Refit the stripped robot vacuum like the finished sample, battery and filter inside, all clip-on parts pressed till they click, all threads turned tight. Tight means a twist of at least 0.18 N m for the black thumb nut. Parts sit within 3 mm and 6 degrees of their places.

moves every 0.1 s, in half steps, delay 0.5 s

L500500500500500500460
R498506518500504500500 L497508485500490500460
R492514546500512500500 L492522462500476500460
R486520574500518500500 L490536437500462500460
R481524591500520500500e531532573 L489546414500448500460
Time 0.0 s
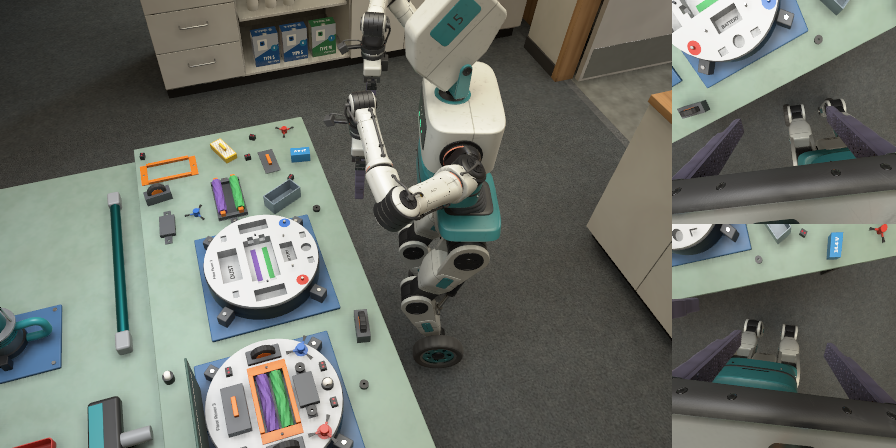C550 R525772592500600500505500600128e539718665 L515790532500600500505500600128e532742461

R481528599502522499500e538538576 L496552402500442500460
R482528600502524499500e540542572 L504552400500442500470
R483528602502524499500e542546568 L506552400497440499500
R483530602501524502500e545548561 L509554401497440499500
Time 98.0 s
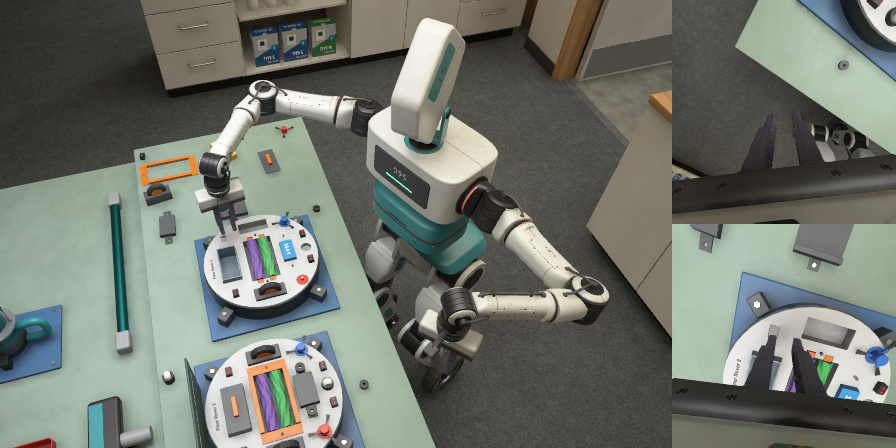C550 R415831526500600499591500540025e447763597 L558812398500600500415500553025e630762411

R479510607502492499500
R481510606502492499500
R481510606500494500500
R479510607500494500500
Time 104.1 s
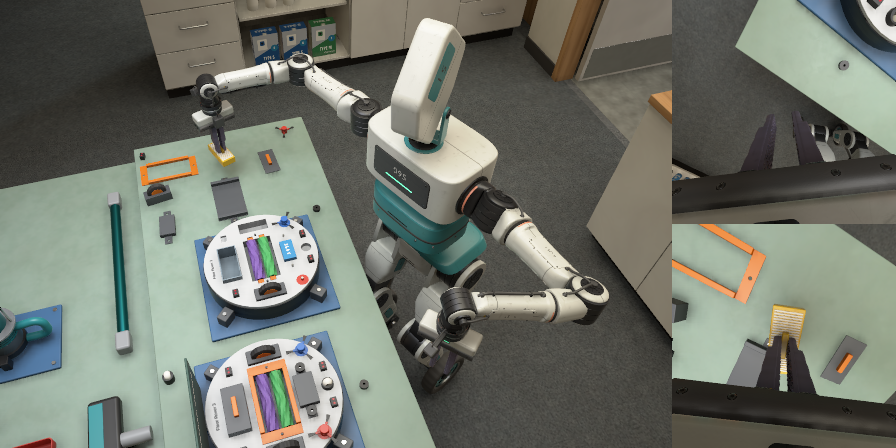C550 R399836609500600501582500557009e470769634 L558812398500600500415500553025e630762411

R517486398500508500500e466492463 Le498500501
R517486398499508498500
R516484396499510498500
R517486398499508498500
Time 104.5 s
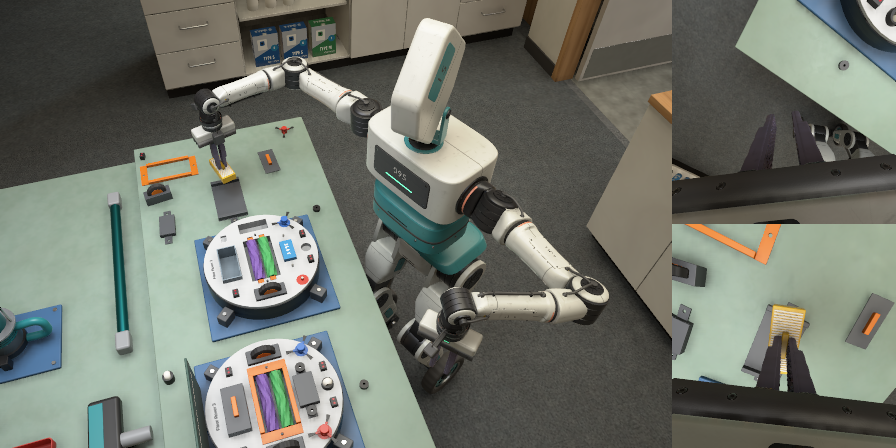C550 R403832586500600500585500552009e465769629 L558812398500600500415500553025e630762411

R517486398498508501500
R517486398498508501500
R517486398500508500500
R517486398500508500500e470486424
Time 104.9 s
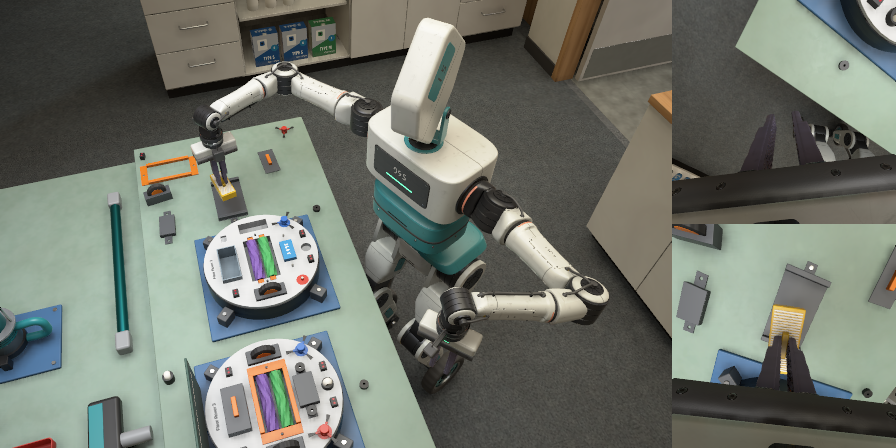C550 R407829563500600501589499546009e457768619 L558812398500600500415500553025e630762411

R517486398498508501500
R517488398497508499500
R517490398497508499500
R516492396500508500500
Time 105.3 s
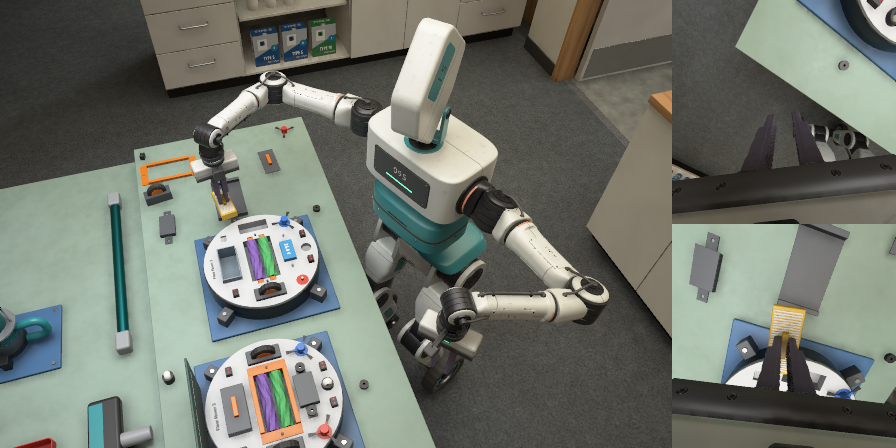C550 R411826541500600501591500540009e449767604 L558812398500600500415500553025e630762411

R517494398500508500500
R516498404498508501500
R513506417498508501500
R509518448
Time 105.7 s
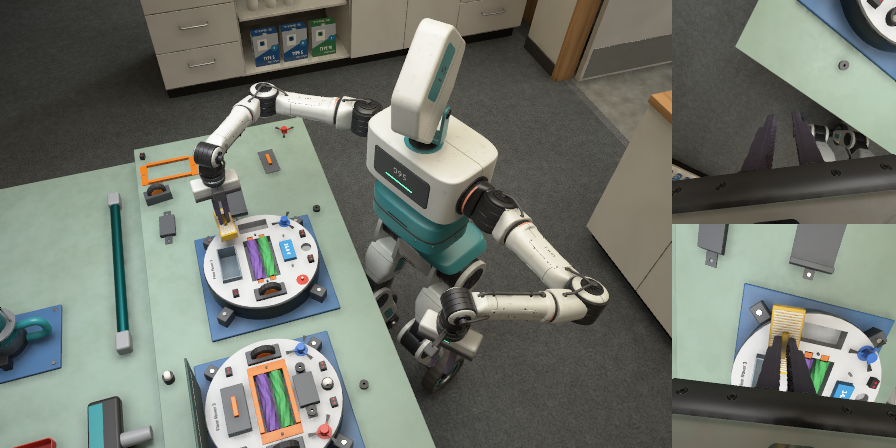C550 R415823521501600500594499535009e445764591 L558812398500600500415500553025e630762411

R503524479
R499516496
R500506500
hold
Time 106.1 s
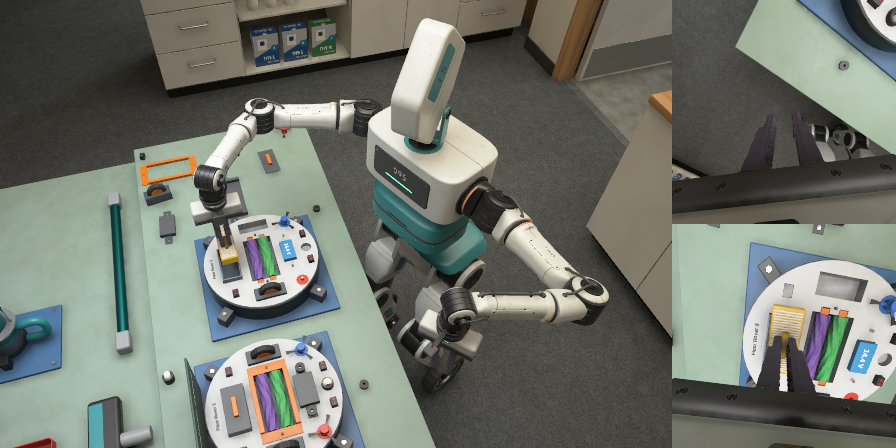C550 R419823497501600500596499528009e444764567 L558812398500600500415500553025e630762411

hold
R498506501
R497512499
R499516498501500502500
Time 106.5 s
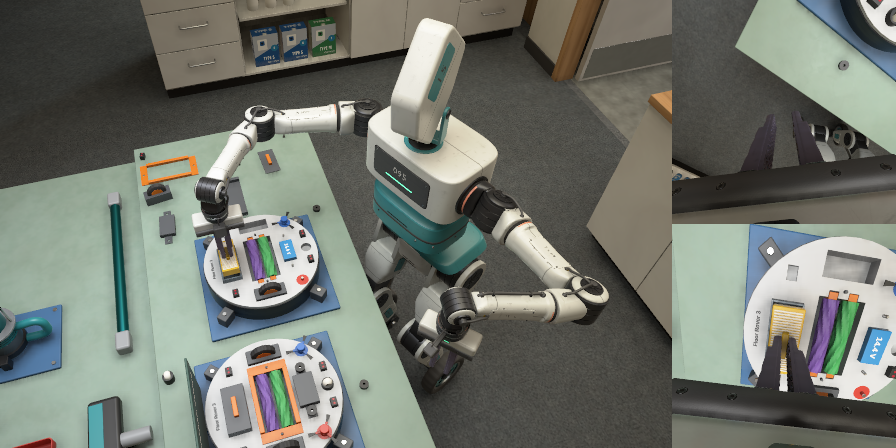C550 R419826494500600500596500528009e444765564 L558812398500600500415500553025e630762411

R500518500
R500522500
R500526500
R500528500
R500528500
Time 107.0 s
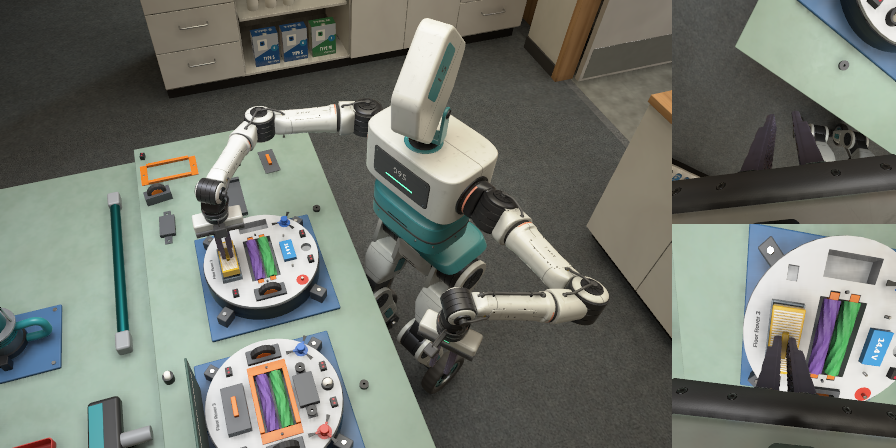C550 R419828494500600500596500528009e444766564 L558812398500600500415500553025e630762411

R500528500
R500526500
R500522500
R500516500
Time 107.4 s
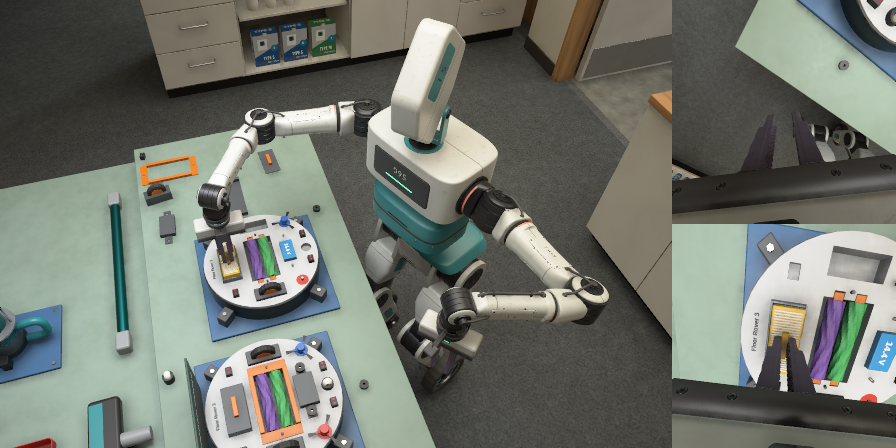C550 R419834494500600501596500528009e444768564 L558812398500600500415500553025e630762411

R500508500
hold
hold
R500502500500500500507
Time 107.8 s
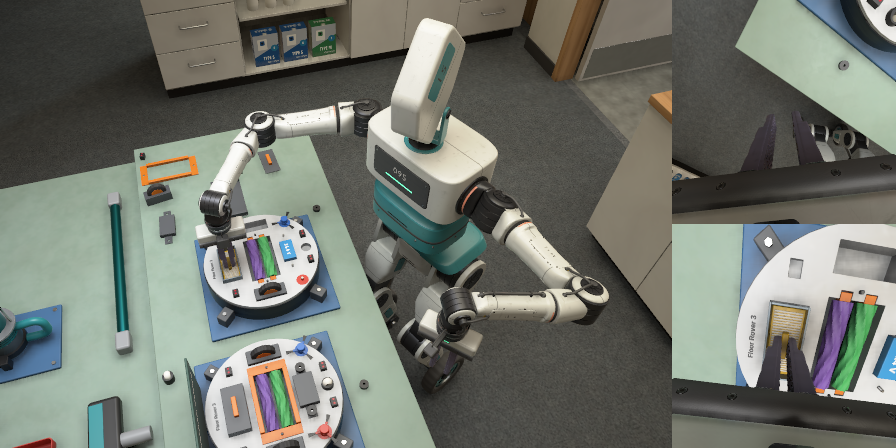C550 R419839494500600500596500528009e444771564 L558812398500600500415500553025e630762411

hold
hold
hold
hold
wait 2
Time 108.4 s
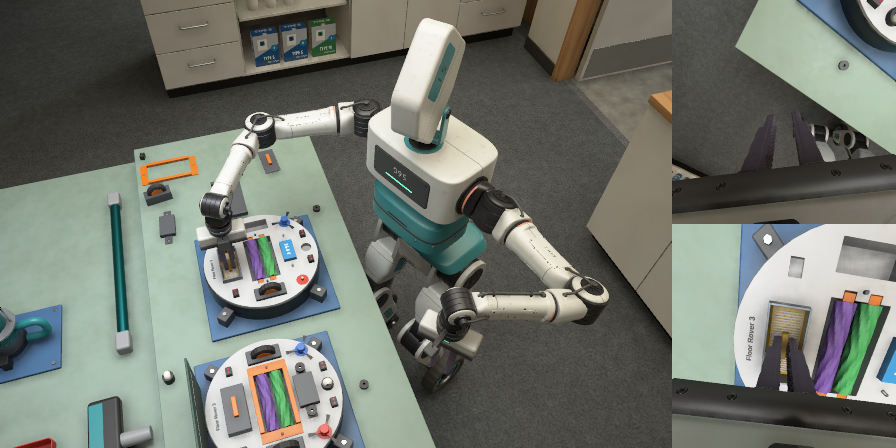C550 R419841494500600500596500528009e444771565 L558812398500600500415500553025e630762411

hold
R500484500
R500458500
R503446519
R508454557e496472560
R511472586500500500510
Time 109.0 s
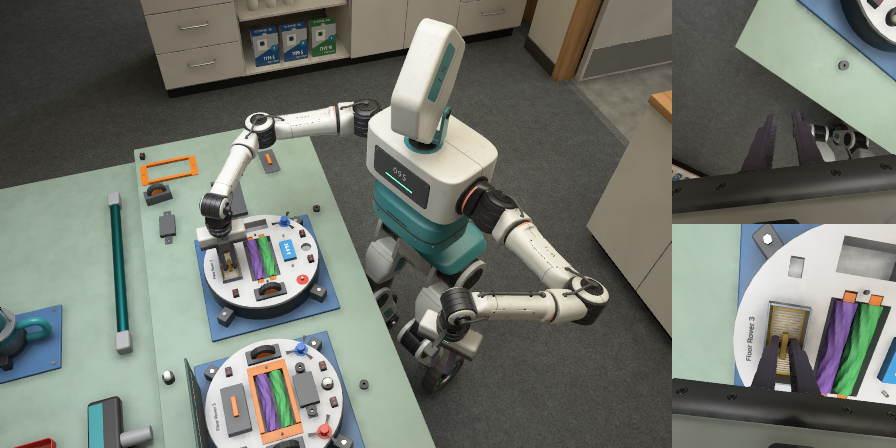C550 R419841494500600500596500528016e444772565 L558812398500600500415500553025e630762411

R513490597
R515502600501498497500
R515508603
R515512603
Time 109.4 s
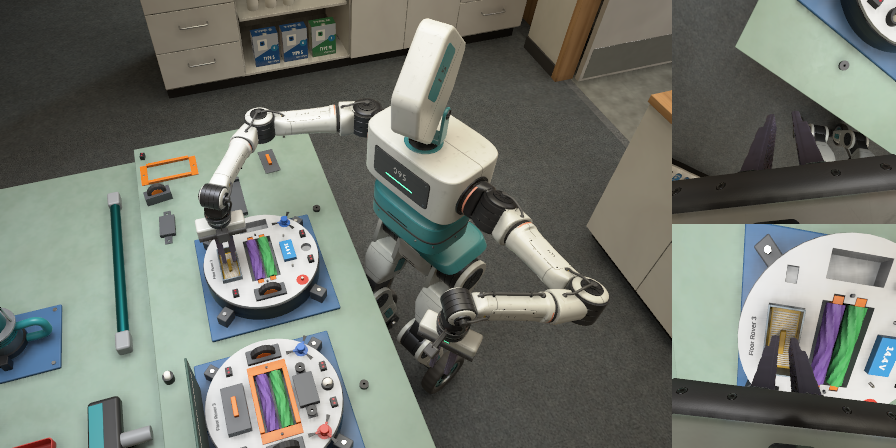C550 R420833497499600500596500528016e444768567 L558812398500600500415500553025e630762411

R515512600
R514512598502498499500
R514514598
R514514601
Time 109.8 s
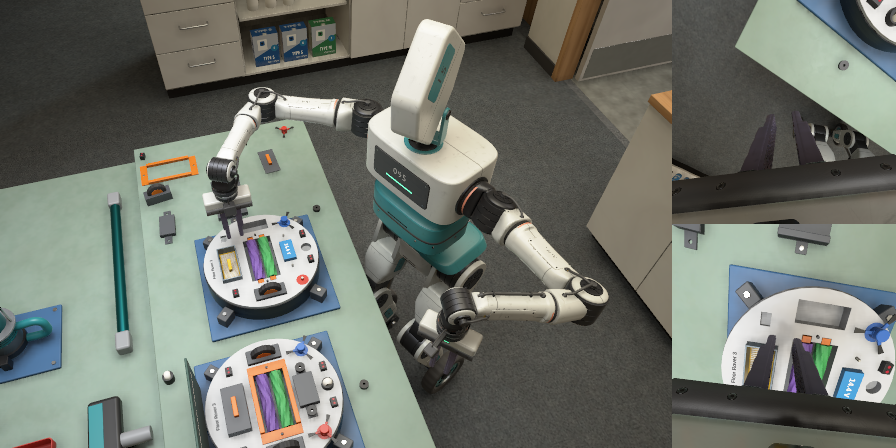C550 R423831521500600500596501529026e445767593 L558812398500600500415500553025e630762411

R514514601
R515516600
R514516598502498499500
R514516598
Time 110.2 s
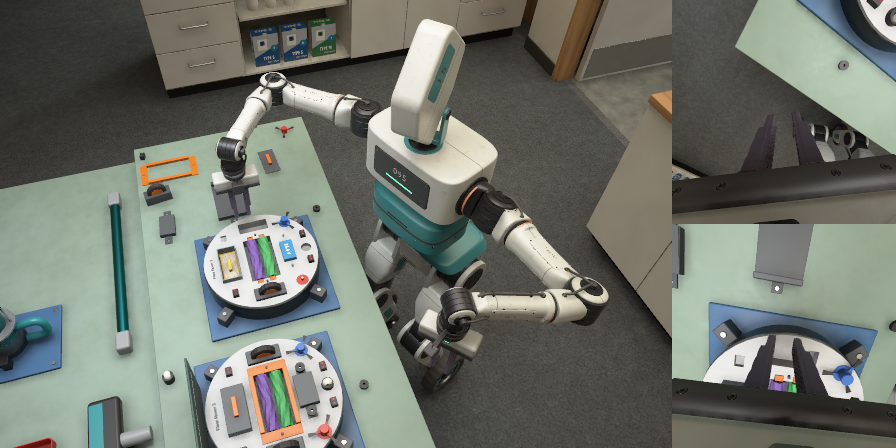C550 R426834544500600500595500530026e454769614 L558812398500600500415500553025e630762411

R514516601
R514516601
R514516598500498500500
R514516598
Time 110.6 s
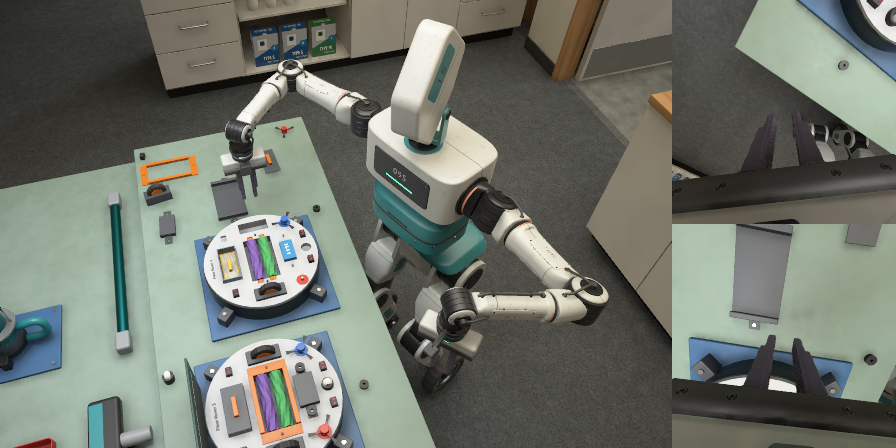C550 R429837563500600500595500530026e463770627 L558812398500600500415500553025e630762411

R515516600e570500533
R515516600e569504529
R513516599e562502522
R512518595502498499500e553498515
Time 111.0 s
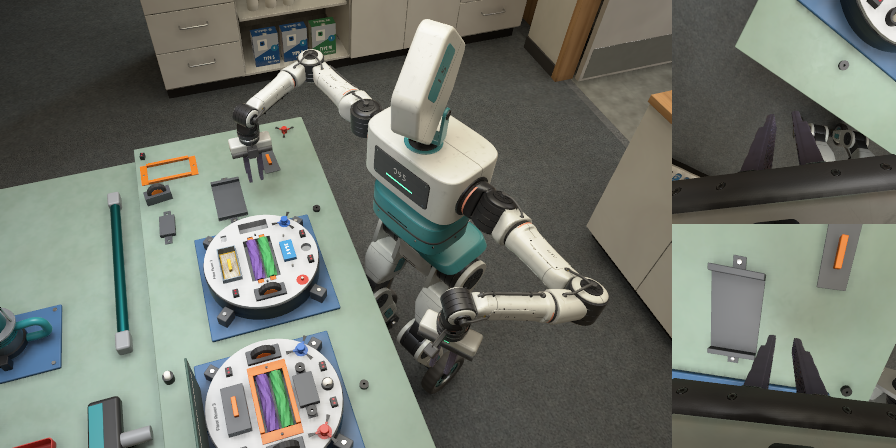C550 R432841589500600500595500531026e484769643 L558812398500600500415500553025e630762411

R511522586e546498513
R510526563
R505530533
R502524511
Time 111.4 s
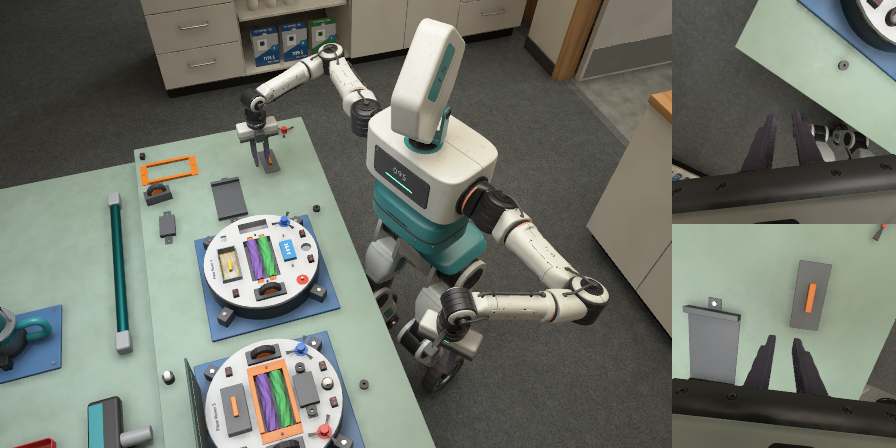C550 R435844611500600500595500532026e499769649 L558812398500600500415500553025e630762411

R498510501
hold
R500500500
hold
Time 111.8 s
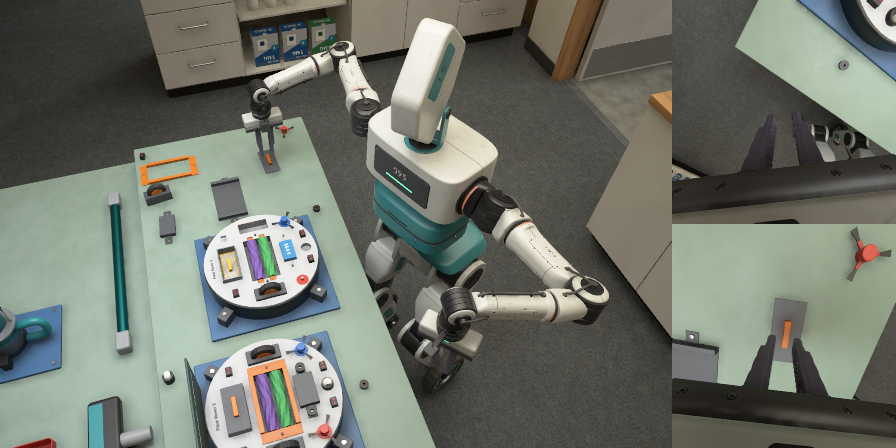C550 R437850625500600500595500533026e506769651 L558812399500600500415500553025e630762411

R502510499
R502528499
R502534499
R500530500
R500520500
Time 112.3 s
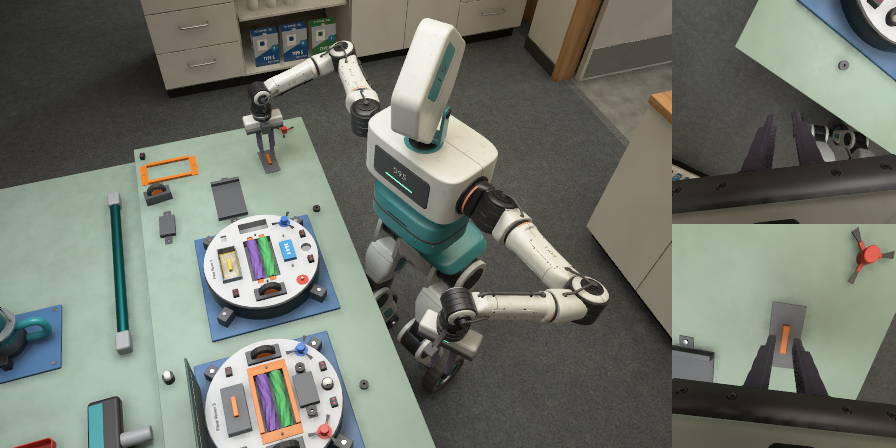C550 R437852625500600500595500533026e506769651 L558812398500600500415500553025e630762411

hold
hold
R500500500500500500474
Re506508501
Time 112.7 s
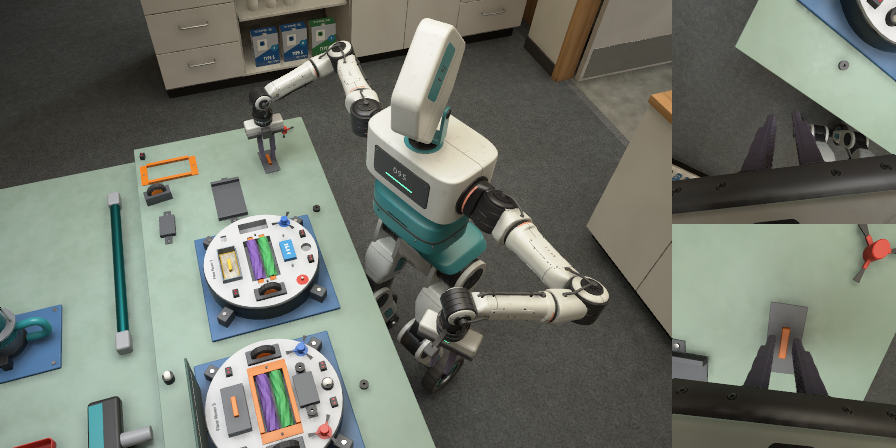C550 R437858625500600500595500533026e504769651 L558812398500600500415500553025e630762411

hold
hold
hold
hold
R500498500
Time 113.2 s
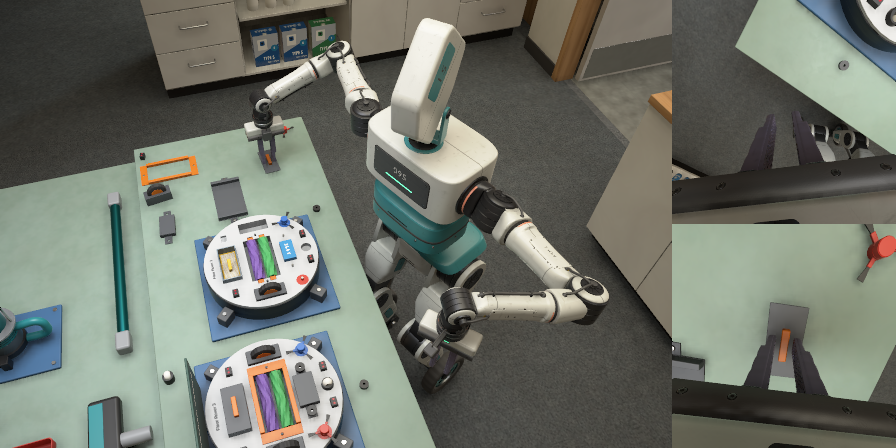C550 R437859625500600500595500533026e504769651 L558812398500600500415500553025e630762411

R500482500
R500464500
R502448499e516500502
R502440499e515504505
R500452500e509500503
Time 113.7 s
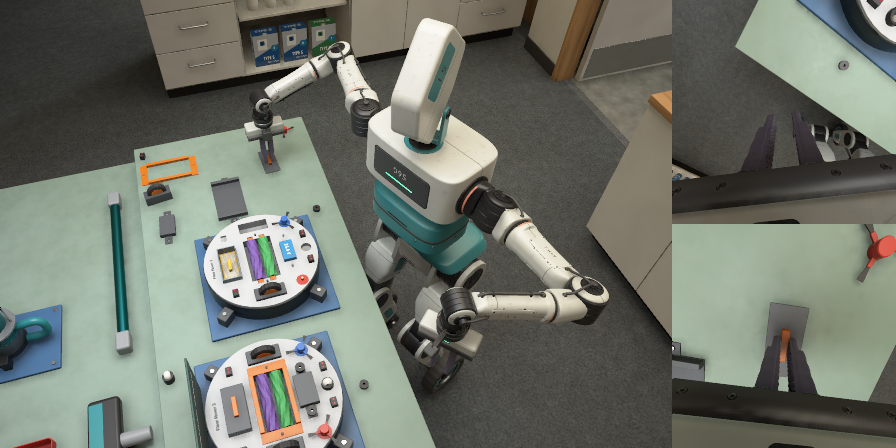C550 R437859625500600500595500533011e504769651 L558812398500600500415500553025e630762411

R500470500
R500484500
hold
R500500500
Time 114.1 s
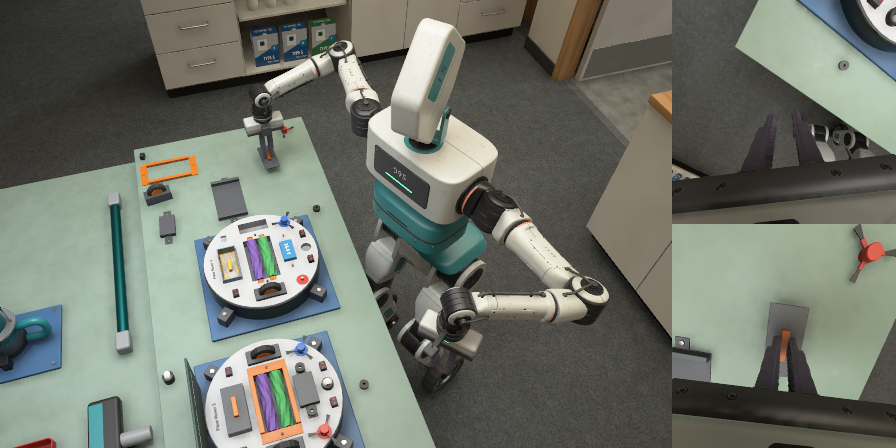C550 R437850625500600500595500533011e507769651 L558812398500600500415500553025e630762411

hold
R499500496
R496496472
R490490442
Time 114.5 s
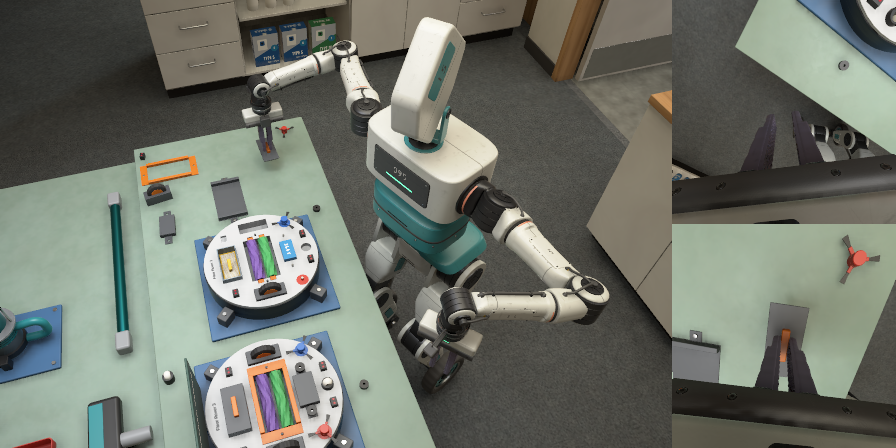C550 R437844625500600500595500533011e507768651 L558812398500600500415500553025e630762411

R487484418
R485482404498500501500
R485482400498502501500e437508481
R486482399
R485482400
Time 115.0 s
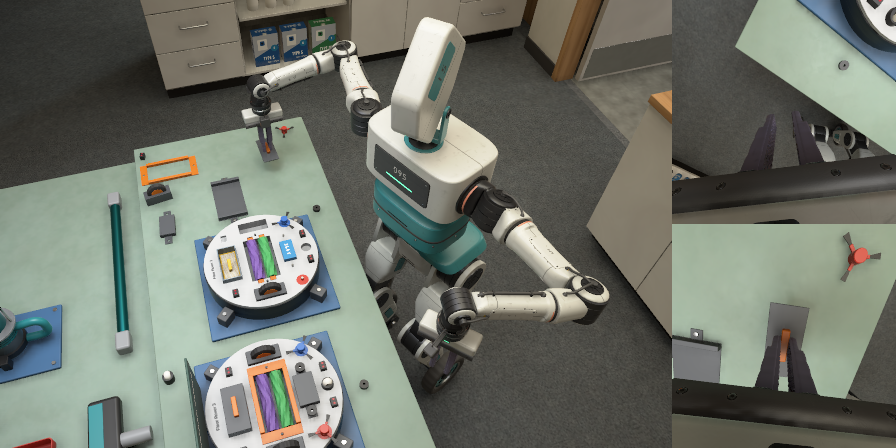C550 R437843620500600500595500533011e504768651 L558812399500600500415500553025e630762411

R485482400
R486482399
R486482399500502500500
R486484399
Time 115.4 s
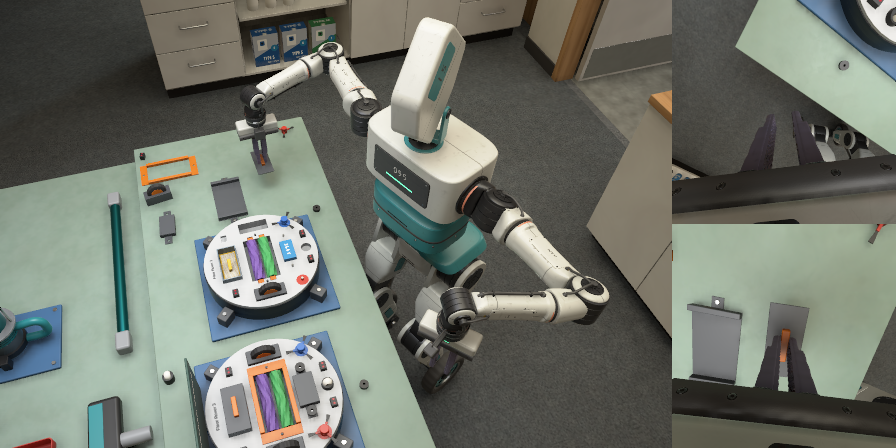C550 R434839599500600500595500532011e490769646 L558812398500600500415500553025e630762411

R485484400
R485484400498502501500
R485484400
R485486400e443492420 Le500502500
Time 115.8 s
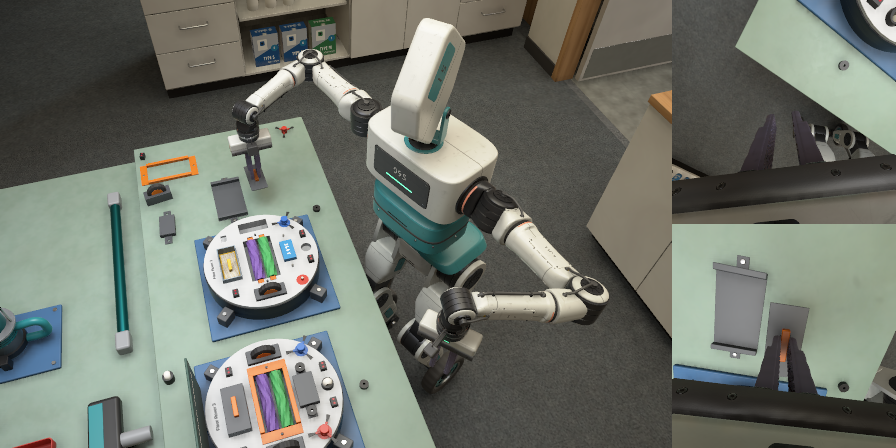C550 R431836580500600500595500532011e477769639 L558812398500600500415500553025e630762411

R485486397
R485486397498502501500
R486488399
R485490400
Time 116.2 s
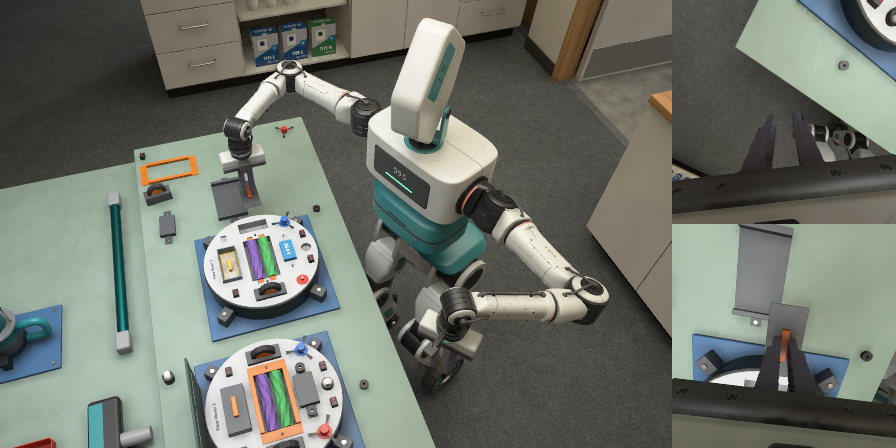C550 R428832554500600501595500530011e457769620 L558812398500600500415500553025e630762411

R484492398
R484492398498502501500
R485494400
R485498404
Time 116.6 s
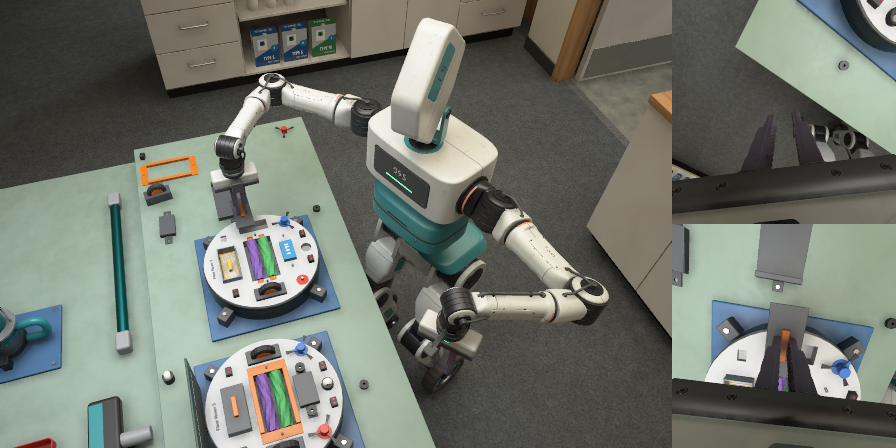C550 R424829531500600501596500529011e447767599 L558812398500600500415500553025e630762411

R488506417
R492518448
R494526480
R496518498
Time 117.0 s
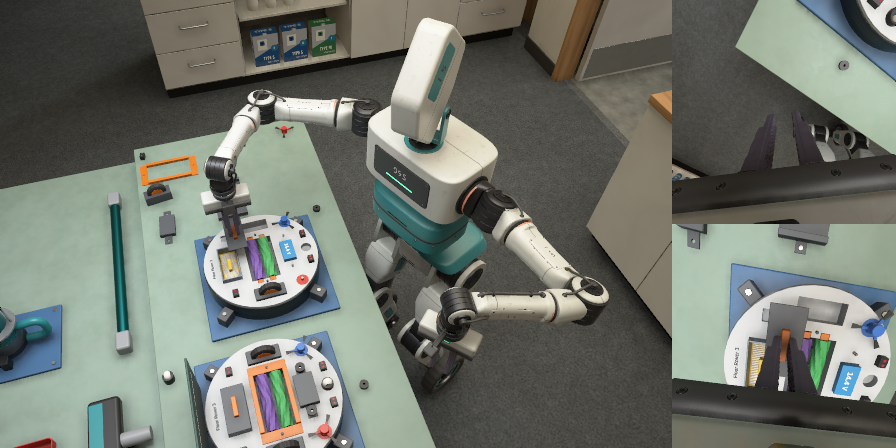C550 R421827509501600501596499528011e443767577 L558812398500600500415500553025e630762411

hold
hold
hold
R499506503
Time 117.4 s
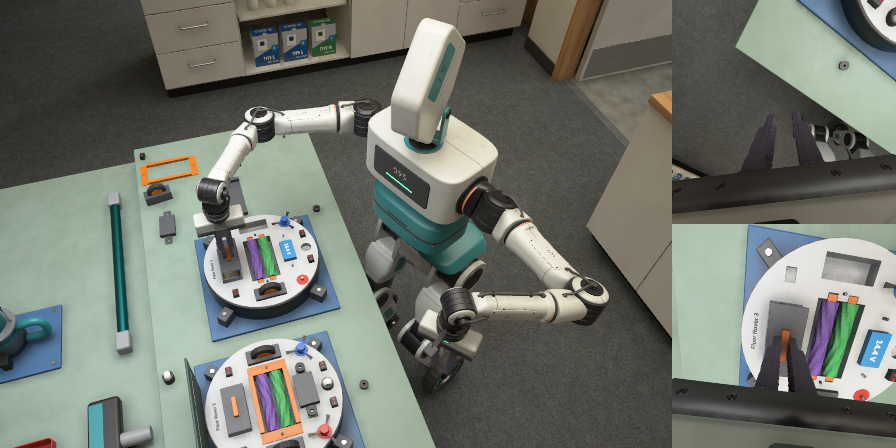C550 R419829494500600500596500528011e444768564 L558812398500600500415500553025e630762411

R499512503
R498516501
R500516500
R500514500
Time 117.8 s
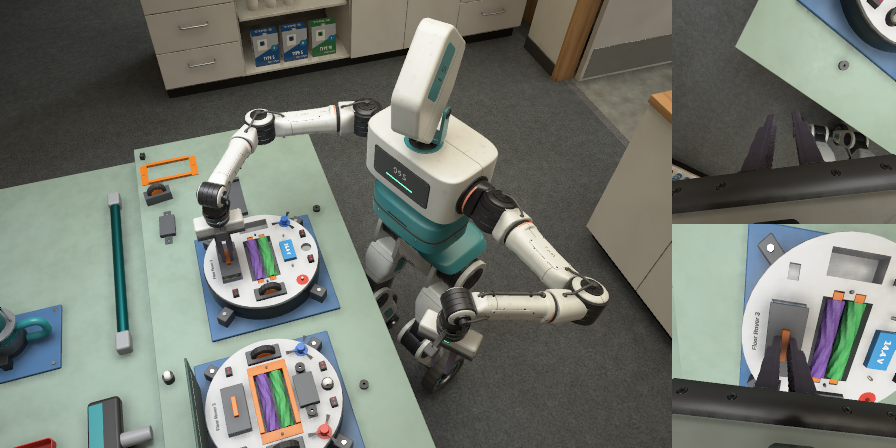C550 R419831494500600500596500528011e444768565 L558812398500600500415500553025e630762411

R500508500
R500504500
hold
hold
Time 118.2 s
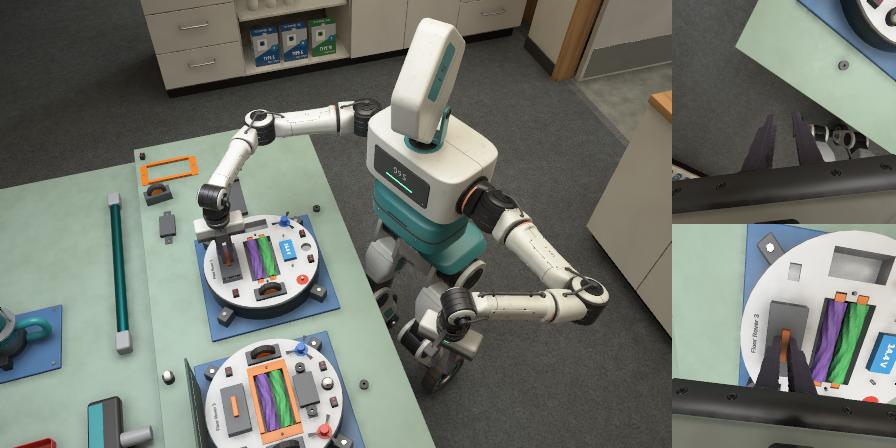C550 R419834494500600500596500528011e444770565 L558812398500600500415500553025e630762411

R500512500
R500520500
R500528500
R500534500
R500534500
R501530502
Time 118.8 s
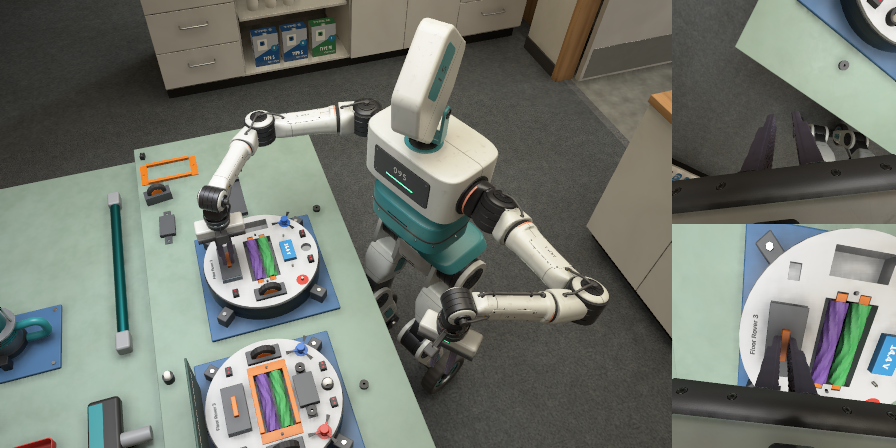C550 R419835494500600500596500528011e444770565 L558812399500600500415500553025e630762411

R501518502
R501506502
R500502500
hold
hold
